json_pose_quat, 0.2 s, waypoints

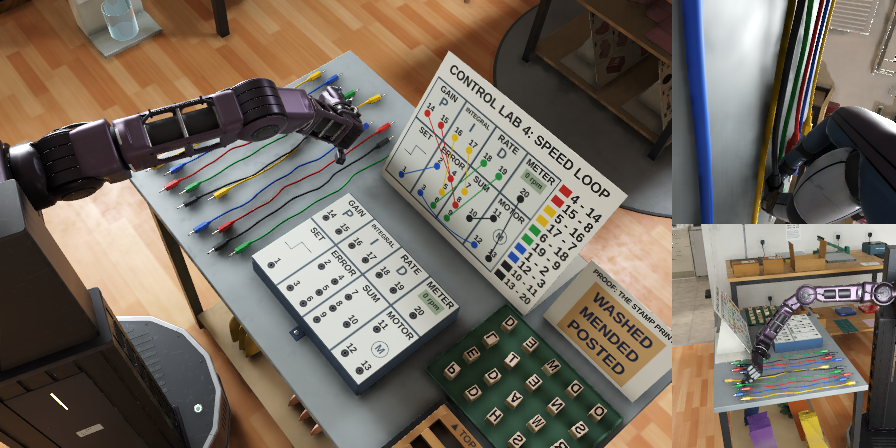R 263 -724 12, 41 -71 -57, 85 53 -4, 1, tips 12 30 104, 15 50 106, 6 37 53, -8 35 48, -18 34 44. Base. Camera -690 -292 1170, 49 -21 -85, -39 -92 1
{"arm": {"position": [0.263, -0.724, 0.012], "rotation": [0.395, 0.422, 0.780, -0.239], "gripper": 0.001, "thumb": [0.012, 0.030, 0.104], "index": [0.015, 0.050, 0.106], "middle": [0.006, 0.037, 0.053], "ring": [-0.008, 0.035, 0.048], "little": [-0.018, 0.034, 0.044]}, "base": [0.000, 0.000, 0.000]}

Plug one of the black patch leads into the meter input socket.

{"arm": {"position": [0.256, -0.720, 0.030], "rotation": [0.393, 0.428, 0.778, -0.238], "thumb": [0.014, 0.040, 0.100], "index": [0.016, 0.038, 0.101], "middle": [0.006, 0.038, 0.052], "little": [-0.018, 0.034, 0.043]}, "base": [0.000, 0.000, 0.001]}
